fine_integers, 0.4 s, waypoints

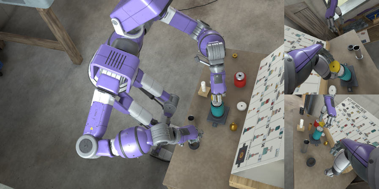R 382 -293 183, 1 0 -100, 71 71 0, 58, tips 15 10 124, 24 84 126, 6 83 125, -10 40 66. L 435 -53 174, 0 0 -100, -35 94 0, 39, tips 15 -17 124, 24 -71 126, 6 -70 125, -10 -43 56. Base. Camera 709 -817 1527, -38 42 -82, 91 35 -23
38170,-29266,18304,12012,28951,27,5848,1488,991,12430,2362,8370,12566,637,8310,12490,-1000,4042,6602,43512,-5299,17391,-5502,30900,10,3856,1476,-1695,12428,2355,-7120,12560,593,-6982,12503,-1002,-4288,5563,0,0,0

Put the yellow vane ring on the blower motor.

38184,-29292,18283,12011,28952,26,5849,1496,1000,12432,2359,8387,12566,633,8322,12490,-1003,4027,6533,43513,-5301,16691,-5501,30897,-5,2371,1476,-2595,12328,2355,-6621,12460,593,-6582,12403,-998,-4207,5612,-10,17,-1
